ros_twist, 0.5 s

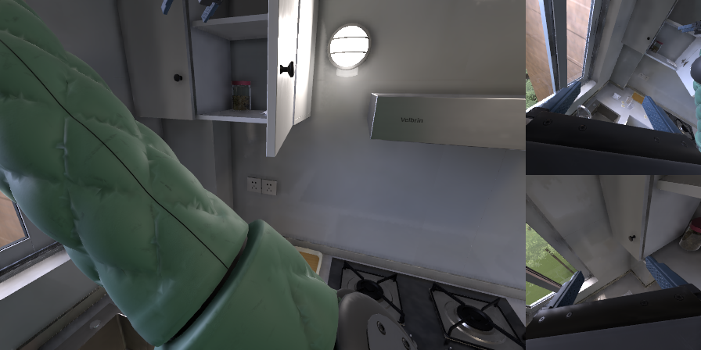R 575 -735 1060, 80 -35 -49, -40 -92 1, 110. L 704 86 907, 34 -90 -29, -91 -39 12, 110. Camera 98 -86 867, 34 -88 -34, -93 -36 1

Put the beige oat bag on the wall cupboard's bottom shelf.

right_twist: {linear: {x: 0.038, y: -0.002, z: -0.182}, angular: {x: -0.19, y: 0.32, z: 0.27}}
right_gripper: {position: 0.110}
left_twist: {linear: {x: 0.002, y: -0.001, z: -0.001}, angular: {x: 0.00, y: 0.00, z: 0.00}}
left_gripper: {position: 0.110}
